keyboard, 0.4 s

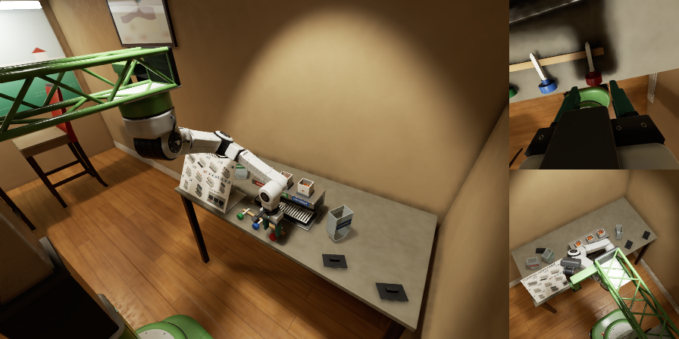R 17 817 715, 0 100 1, 75 0 -66, 57. Base. Camera 890, -4 55 83, 100 8 0

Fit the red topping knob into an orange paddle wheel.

> f38
